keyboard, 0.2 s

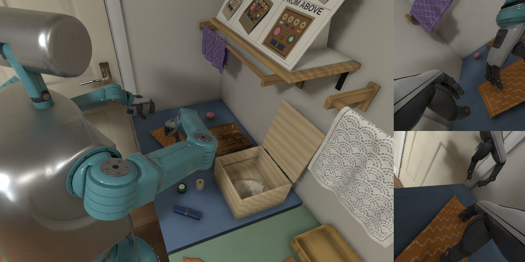R -105 786 824, 0 100 1, -61 -1 80, 88, tips 15 -5 124, 21 98 125, 4 98 126. L -228 702 907, 12 98 13, -65 18 -74, 29, tips 15 -25 124, 21 -69 125, 4 -69 125. Base. Camera 807, 1 67 75, 100 -2 0

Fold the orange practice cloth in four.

R> f3
